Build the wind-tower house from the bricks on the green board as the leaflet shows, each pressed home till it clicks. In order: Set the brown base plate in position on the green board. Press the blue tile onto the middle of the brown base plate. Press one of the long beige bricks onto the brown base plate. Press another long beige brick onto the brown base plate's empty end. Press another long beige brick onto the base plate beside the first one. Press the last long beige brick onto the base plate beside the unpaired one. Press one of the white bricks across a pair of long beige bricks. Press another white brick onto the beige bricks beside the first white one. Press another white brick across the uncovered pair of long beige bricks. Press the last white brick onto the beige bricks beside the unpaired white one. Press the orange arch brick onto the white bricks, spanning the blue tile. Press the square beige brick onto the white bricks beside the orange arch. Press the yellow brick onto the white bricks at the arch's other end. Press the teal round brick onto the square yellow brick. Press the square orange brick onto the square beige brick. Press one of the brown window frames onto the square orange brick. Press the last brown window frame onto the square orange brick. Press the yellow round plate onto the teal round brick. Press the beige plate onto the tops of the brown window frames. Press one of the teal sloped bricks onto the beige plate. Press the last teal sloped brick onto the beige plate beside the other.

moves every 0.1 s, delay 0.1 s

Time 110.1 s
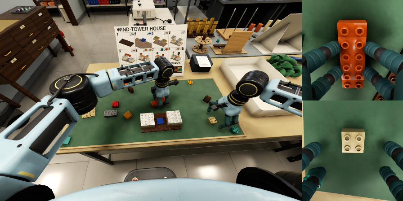C554 R579621313500600500473500596074t519455631i519545631m481545631r481455631e626553253 L512626340500600500537500407025t518520630i519479631m481480631r481521631e447563299 E496554

Lm500546467
L500497499
L499492499
L499485496500501500500
L499477492500502500500
L499471483501505500500
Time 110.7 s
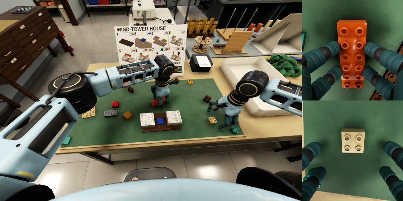C554 R579621313500600500473500596074t519455631i519545631m481545631r481455631e626553253 L512624339500600500537500407024t518520630i519479631m481480631r481520630e446562299 E496554

L498467472501508500500e484482503
L497466460501512501500
L496468450500515501500
L497474446500516501500
L497481447500515501500
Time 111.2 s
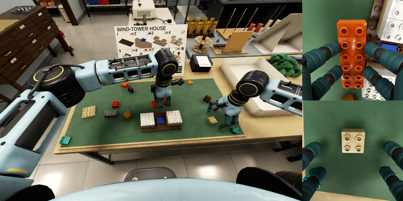C554 R579620313500600500473500596074t519455631i519545631m481545631r481455631e626553253 L511611326500600502523502403024t518520630i519479631m481480631r481520630e440556300 E496554

L497491455500513501500
L497503465500510501500
L498511477499507500500
L498515487499504500500
L499513493
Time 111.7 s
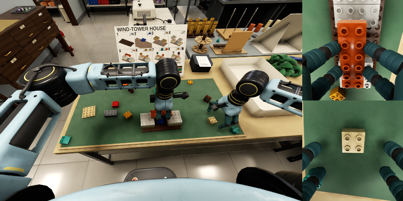C554 R579620313500600500473500596074t519455631i519545631m481545631r481455631e626553253 L511610312500600503508503400024t518520630i519479631m481480631r481520630e435555300 E496554

hold
L499504498
hold
hold
hold
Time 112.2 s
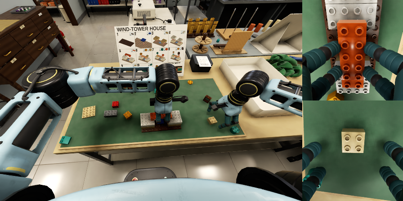C554 R579620313500600500473500596074t519455631i519545631m481545631r481455631e626553253 L511613311500600502507502400024t518520630i519479631m481480631r481520630e435557300 E496554

R500500500t500506500i500494500m500494500r500507500 L500501500t500470485i500546468m500546466r500456470
R501500500501501500500t500512500i500488500m500488500r500513500 L501502500501499500500
R501501500501502500500t500512500m500488500 L501503499
R501502500t500511500i500488500m500488500r500511500 L500503499
R501505499500502500500t500505499i500493499m500493499r500507499 L499503499
R500509499t500516496i500476494m500476494r500524494
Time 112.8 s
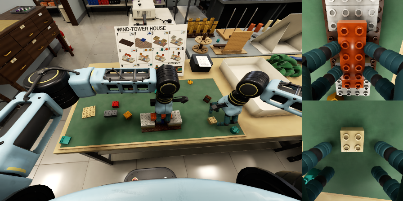C554 R580621313500600500474500597048t519469631i519533631m481532631r481468631e626553253 L511614311500600503508503400024t518520630i519479631m481480631r481520630e435557300 E496554

R500512499t500505499i500492499m500492499r500507499 L498501500
R500513499t500515497i500478494m500478494r500522494 L499500500
R499510499t500493502i500509502m500510502r500490502 L500501500
R499507499t500493502r500489503
Rt500490502i500515503 L500503499
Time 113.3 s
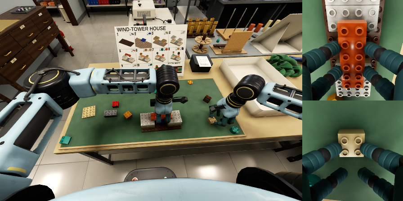C554 R580625313500600500475500597025t519477630i519519629m481518629r481482628e626553254 L511614311500600503508503400024t518520630i519479631m481480631r481520630e435558300 E496554

Ri500511502m500507502 L500505499
Rt500499500i500504501 L499507499
Ri500499500r500499500 L499507499
Ri500498500 L499506499
hold
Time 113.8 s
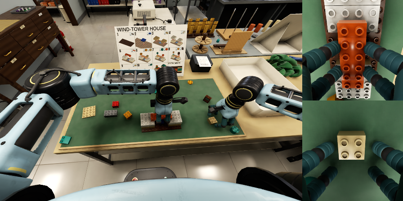C554 R580626313500600500475500597043t519471631i519530631m481529631r481471631e626554254 L511615312500600503508503400024t518520630i519479631m481480631r481520630e436558300 E496554

L499502499
L499500499
hold
hold
Li500546467
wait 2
Rt500505500i500495500m500494500r500505500
hold
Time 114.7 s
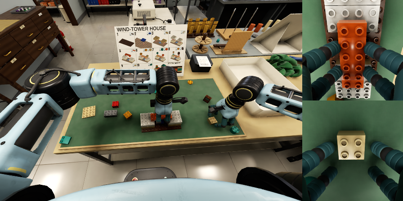C554 R580626313500600500475500597042t519471631i519529631m481529631r481471631e626554254 L511615311500600503508503400024t518520630i519479631m481480631r481520630e435558300 E496554

Rt500505500i500495500r500505500
Rt500505500i500495500m500494500r500505500
Rt500505500i500495500m500494500r500505500
Rt500505500i500495500m500494500r500505500
Rt500499500i500499500m500494500r500505500
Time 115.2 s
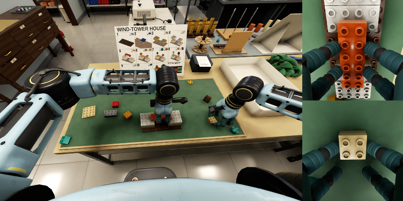C554 R580626313500600500475500597029t519478631i519523631m481520631r481479631e626554254 L511615311500600503508503400024t518520630i519479631m481480631r481520630e435558300 E496554

Rm500494500r500505500
Rm500494500r500505500
Rm500494500r500505500
Rm500494500r500505500
Rm500494500r500505500
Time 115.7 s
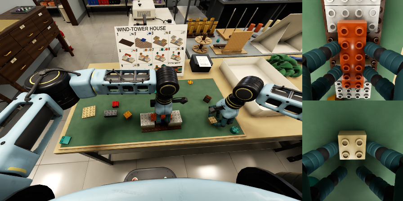C554 R580626313500600500475500597030t519476631i519523632m481512631r481486631e626554254 L511615311500600503508503400024t518520630i519479631m481480631r481520630e435558300 E496554

Rm500494500r500505500
Rm500495500r500505500 Lt501471486i500546466m500546465
Rr500505500
Rr500505500
Rt500507498i500488496m500489494r500510495
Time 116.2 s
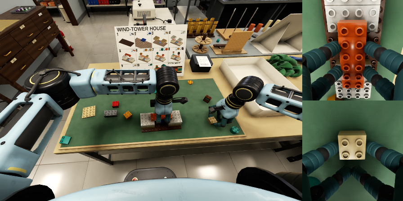C554 R580626313500600500475500597030t519476631i519523632m481506632r481492632e626554254 L511615311500600503508503400024t519520630i519479631m481480631r481521630e435558300 E496554

Rt500520492i500469486m500472481r500527482
Rt500531484i500456472m500460464r500539466
Rt500533482i500454468m500458460r500541462
Rt500531484m500459461r500540464
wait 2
R499496499 L500500499t500484495i500527488m500527487r500474489
R499491499 L500498499t500501500i500501500m500501500r500501500
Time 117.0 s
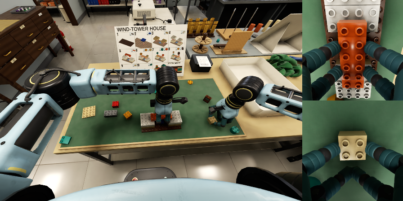C554 R580626313500600500475500597024t518480629i519520631m481503630r481494630e626554254 L511615311500600502508503400024t519520630i519479631m481480631r481521630e435558300 E496554

R496485499 L500493499t500502500i500498500m500498500r500502500
R492480499500501500500 L499487499t500504500i500496500m500496500r500504500e501490501
R482477499501502500500e498495509 L498477499t500510500i500490500m500488500r500509500
R471476500501503500500e496492518 L495471499500499500500t500515500i500486499m500484499r500514500
R459477500501503500500e493488528 L487472500500494500500t500511501i500489500m500488500r500511500
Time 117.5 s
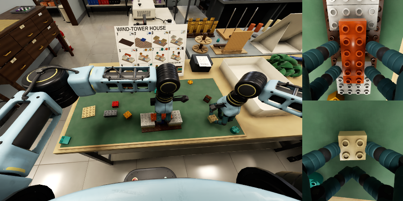C554 R578621313500600500476500597024t518480629i519520631m481503630r481494630e626553254 L511612311500600503508503400034t519525630i519475631m481475631r481525631e435556300 E496554

R451479500501504501500e489487535 L476479502500489500500m500494500e479494498
R446481500501505501500e485485541 L461490503499483500500i500498500r500502500e465501495
R443483499501505501500 L448500505499477500500e455505491
R442485499501505500500e476483547 L439509506499473500500e445507484
R442488498501505500500 L434516506499470500500e443509480
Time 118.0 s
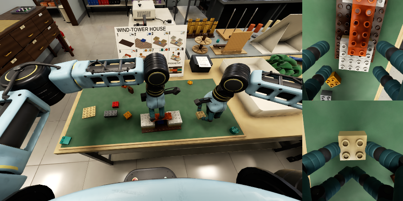C554 R560613313500600502482498598024t518480629i519520631m481503630r481494630e621548268 L501605312500600502524502403056t519536631i519464631m481464631r481536631e425553298 E496554

R443491499501505501500 L433522505499470500500e442510475
R447496498501505501500 L435526505499471500500
R455501499501504501500 L443527504499474500500
R464506499501503501500 L453526503499479500500
R477510499 L467523501499485500500
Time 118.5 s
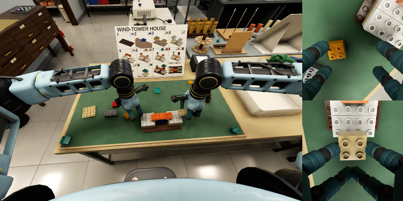C554 R539610313500600503488497599024t518480629i519520631m481503630r481494630e610543286 L476613315500600501560501420056t519536631i519464631m481464631r481536631e404557289 E496554

R488511499 L479519500499490501500
R495509499500501501500 L489512500
R499505499 L495506500
hold
hold
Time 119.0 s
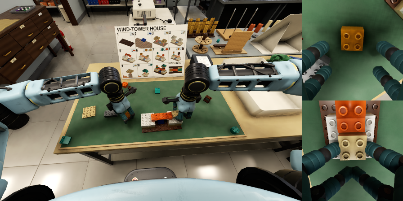C554 R533613313500600503490497599024t518480629i519520631m481503630r481494630e605543291 L467620315500600500571500429056t519536631i519464631m481464631r481536631e398560284 E496554

L500500499
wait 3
L501500499
R501500499
hold
Rt500530485i500454467
hold
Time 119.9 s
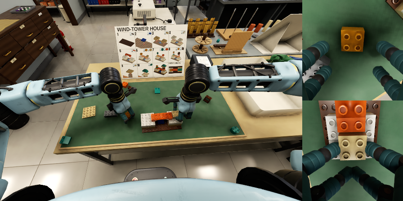C554 R533614313500600503490496599024t518480629i519520631m481503630r481494630e605544290 L467621316500600500571500430056t519536631i519464631m481464631r481536631e398560284 E496554

L500499499
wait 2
R499500499500499500500 L499506499501502499500t500495500i500505500m500505500r500495500
R498500498 L498512499501503499500
R498501499 L498515499t500495500i500505500m500505500r500495500
R498502499500499500500 L499514500t500495500i500505500m500505500r500495500
R499502500 L499511499t500495500i500505500m500506500r500495500
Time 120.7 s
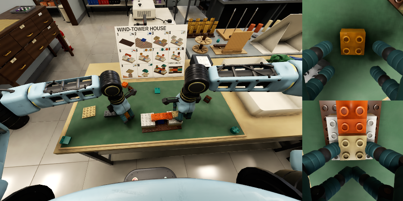C554 R533614313500600503489497599024t518480629i519520631m481503630r481494630e605544291 L467624316500600500569500428047t519531631i519468631m481468631r481531631e397561284 E496554

R500502500 L500507499t500494500i500505500r500495500
R500501499 L500504499t500494500i500505500m500506500r500495500
R500501497 Lt500494500i500505500m500506500r500495500
Lt500494500i500505500m500506500r500495500
R500501498 Lt500494500i500505500m500506500r500495500
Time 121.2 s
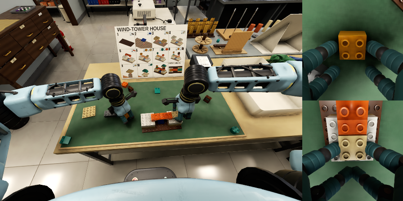C554 R533615313499600503489497599024t518480629i519520631m481503630r481494630e605544291 L467627316500600500569500428031t519523631i519475631m481476631r481525631e398563283 E496554

R500503499 Lt500499500i500501500m500506500r500495500
R500506499 Lm500506499r500495500
R500508499 Lm500506499r500495500
R500510499 Lm500506499r500495500
Lm500505500r500495500
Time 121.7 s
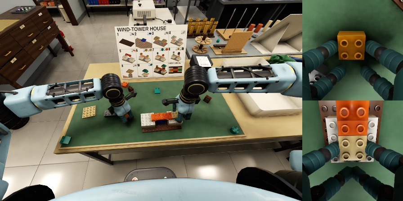C554 R533616313499600504489496599024t518480629i519520631m481503630r481494630e605545291 L467627316500600500569500428030t519522632i519476631m481484631r481518631e398563284 E496554

Lm500504500r500495500
R500503499 Lm500504500r500495500
R500500499 Lm500504500r500495500
R500499499 Lm500504500r500495500
Lm500504500r500495500
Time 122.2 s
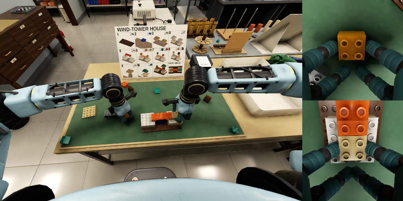C554 R533616313499600503489497599024t518480629i519520631m481503630r481494630e605545291 L467627316500600500569500428030t519522632i519476631m481490631r481511631e398563284 E496554

R500500499 Lm500504500r500495500
Lt500498499m500502500r500497500
Lt500486495i500521493m500517491r500483491
Lt499474488i500538481m500532477r500468476
Rt500524489i500463479m500466473r500533475 Lt499467481i500548467m500540462r500460462
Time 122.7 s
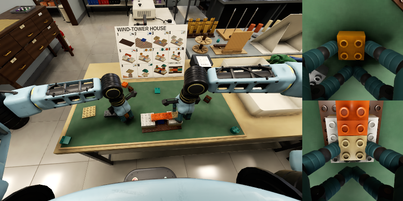C554 R533616313499600503489497599024t518480629i519520631m481503630r481494630e605545291 L467627316500600500569500428026t519519631i519477631m481495630r481506631e398563284 E496554

Rt500508497i500486495m500487493r500513493 Li500547468m500539464r500461464
Rt500499500i500501500m500501500r500499500 Lt500469483i500547467
Rt500497500i500503500m500503500r500497500 Li500548467
Rt500495500i500505500m500505500r500495500
Rt500481501i500517500m500527500r500475500
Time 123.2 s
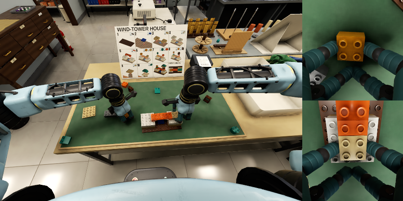C554 R533616313499600503489497599030t518477629i519524631m481506631r481492631e605545291 L467627316500600500569500428024t518518630i519477631m481495630r481504630e398563284 E496554

Rt500480501i500517500m500529500r500474500
R500499499t500489501i500510500r500478500
Rt500501500i500502500
Rr500495500
R500498499
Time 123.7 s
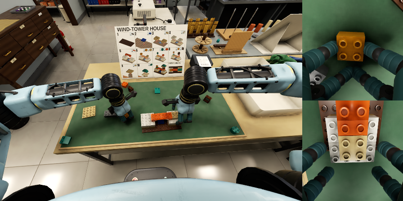C554 R533616313500600503489497599059t518462631i519537631m481535631r481466631e605545291 L467627316500600500569500428024t518518630i519477631m481495630r481504630e398563284 E496554

R500493499e499495500
R501487499e501492498 L500499499
R508482498500496500500 L500496499
R518480496500491500500 L500492499
R533483494499484500500 L500485499
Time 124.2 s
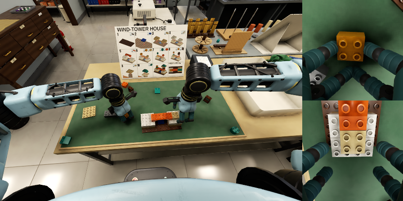C554 R534612313499600503487497599056t518464631i519537631m481536631r481465631e606543290 L467626316500600500569500428024t518518630i519477631m481495630r481504630e398563283 E496554

R547487492499478500500 L501479499500501500500
R559493491499473499500 L506475497500505501500t501470484i499548466
R567497490499469499500 L512473495500510501500
R571501489499466498500 L521473493501517501500e515487513
R573505488499465498500 L529474490501523501500e519486516
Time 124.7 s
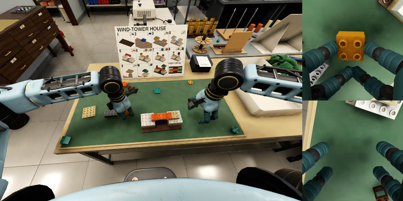C554 R554608310498600502455497589056t518464631i519537631m481536631r481465631e619546273 L469618315500600501564501423024t519518630i519477631m481495630r481504630e398560285 E496554

R573508487499465498500 L536477488501528501500
R573512487499465498500 L539481486501531501500
R571515488499466498500 L539487486501531501500
R568517488499468497500e501518449 L535493487501529500500
R560519489499472497500e499513460 L529500490501524500500
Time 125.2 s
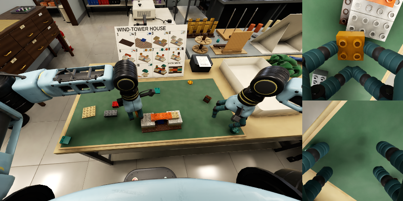C554 R582612307498600501419498559056t518464631i519537631m481536631r481465631e627554245 L483610311499600503530503405024t519518630i519477631m481495630r481504630e408556292 E496554

R549521491499477498500e498510470 L522507492501518500500
R534521493500483498500 L513510494501511500500
R522518495500489498500 L506511496
R511512497 L502508498
R505506498 L500505499500501499500
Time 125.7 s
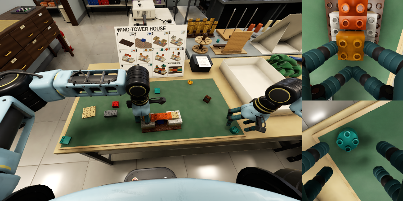C554 R599620304499600500406499535056t518464631i519537631m481536631r481465631e626558233 L490613309499600504511504401024t519518630i519477631m481495630r481504630e415556295 E496554

hold
hold
hold
Lt499471485i499548465
hold
hold
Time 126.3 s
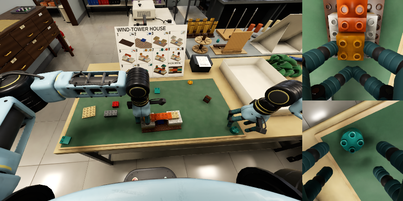C554 R600621304500600500406500534056t518464631i519537631m481536631r481465631e626558233 L490614309500600504510504401024t519518630i519477631m481495630r481504630e415557295 E496554

R498499499
R498499500 L498499499t501471485i499548466
Li499548466
Li499548465
R499499499 Li499548465
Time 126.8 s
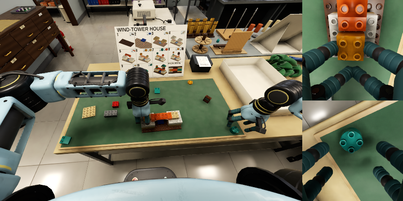C554 R599621304500600500406500534056t518464631i519537631m481536631r481465631e626558233 L490614309500600504510504401024t519518630i519477631m481495630r481504630e415557295 E496554

Li499548465
Lt499471485i499548465
Li499548465
R500502499t500505500i500495500m500495500r500505500 L500501498
R501508499 L502503498501501500500
R501513499t500505500i500495500m500495500r500505500 L503504497i499548465
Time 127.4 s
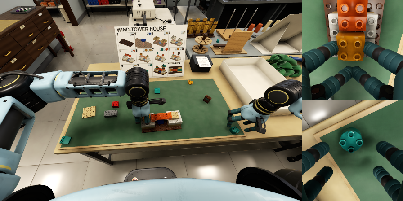C554 R599621304500600500406500534055t518465631i519536631m481535631r481465631e626558233 L490614309500600504510504401024t518518630i519477631m481495630r481504630e415557295 E496554

R500514499t500505500i500495500m500495500r500505500 L502504498i499548465
R500512499i500495500m500495500r500505500 Li499548465
R499508499t500504500i500495500m500495500r500505500 L499502498i499548465
R499505499t500504500i500495500m500495500r500505500 L499501499i499548465
Rt500504500i500495500m500495500r500505500 L499501500i499548465
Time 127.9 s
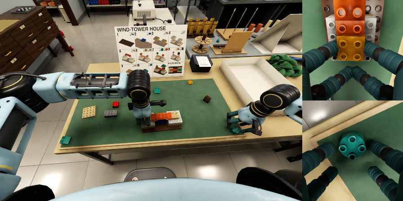C554 R600626304500600500406500534040t518472631i519529631m481528631r481472631e627558234 L491615308500600504510504401024t518518630i519477631m481495630r481504630e415558295 E496554

Rt500504500i500495500m500495500r500505500 Li499548465
Rt500504501i500495500m500495500r500505500 L499502500i498547465
Rt500504500i500495500m500495500r500505500 L499503500i498547465
Rt500502500i500499500m500495500r500505500 L499505499i498547465
Rt500499500m500495500r500505500 L499507499i498547465
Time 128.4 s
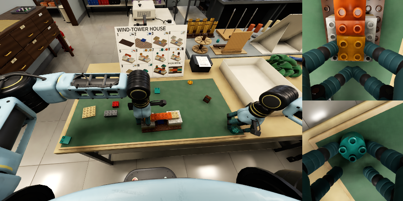C554 R600627304500600500406500534029t518478631i519523631m481521631r481479631e627558234 L491615309500600505509505401024t518518630i519478631m481495630r481504630e415558295 E496554

Rm500495500r500505500 L499509499i498547465
Rm500495500r500505500 L499510499t500471486i498547466
Rm500495500r500505500 Li498547466
Rm500495500r500505500 L499505499i498547466
Rm500495500r500505500 L499501499t500469483i500547469
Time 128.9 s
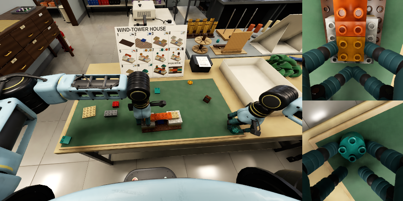C554 R600627304500600500406500534031t518476631i519523632m481514631r481486631e627558234 L491617309501600505510505401024t519518630i519478631m481495630r481504630e415559296 E496554

Rm500495500r500505500 L499500499
Rm500495500r500505500 L499500499
Rm500495500r500505500
Rt500501500i500498500m500499500r500501500
Rt500514495i500479492m500483490r500518490
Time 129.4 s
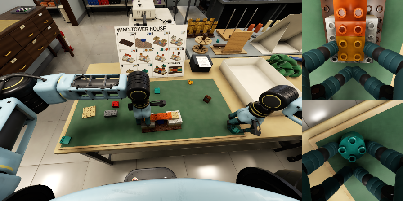C554 R600627304500600500406500534031t518476631i519523631m481507631r481493631e627558234 L491616308500600504510504401024t519518630i519478631m481495630r481504630e415559295 E496554

Rt500526489i500462480m500467476r500533476
Rt500533481i500453467m500459462r500541462
Rt500532483i500454468m500461464r500539464 L499500499t500483493i500527488m500523485r500477485
Rr500539464 L499499499t500501500i500501500m500501500r500501500
Ri500453467m500461465 L499496499t500502500i500498500m500498500r500502500
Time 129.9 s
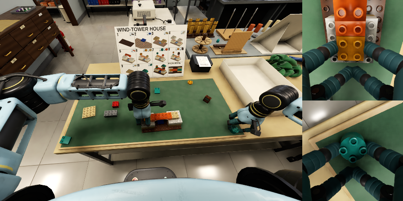C554 R600627304500600500406500534024t518480629i519521631m481505629r481496630e627558234 L491616308500600504510504401025t519518630i519477631m481495630r481505630e415559295 E496554

L499491499t500504500i500496500m500496500r500504500
R499496499 L498484500500499500500t500510500i500490499m500484500r500515500
R499491499 L497477503500498500500t500522501i500481500m500473501r500527501
R496483499 L492476511500494500500t500515501i500487500m500475501r500525501
R488475500500501500500 L486478522500489500500t500506500i500496500m500482500
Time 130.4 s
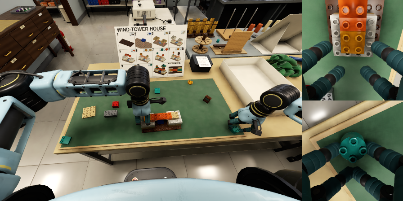C554 R600625304500600500406500534024t518480629i519521631m481505629r481496630e627558234 L490611309500600504511504401055t519534631i519464631m481477631r481523631e415557295 E496554

R475469501500502501500 L479483535499483500500i500503500r500508500e491488497
R459466503500503501500 L473489546499478500500t500498500m500496500e490493496
R446467504500505501500 L469493554499474500500i500502500r500502500e493496497
R437471505500506501500 L466497558499471500500e495497498
R432475505500506501500 L464501560500470500500
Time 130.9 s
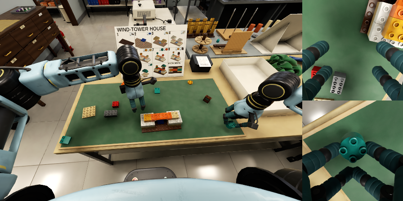C554 R587613305500600500407500538024t518480629i519521631m481505629r481496630e627556239 L482605325499600502537502407056t519536631i519464631m481464631r481535631e412554294 E496554

R430478505500506501500 L463504560500470500500
R428480505500506501500 L464507560500470500500
R427482504500506502500e478471568 L464510560500470500500
R425485504500506502500e472472569 L465513559500471500500
R425487504500506502500e464471568 L466516557501472500500
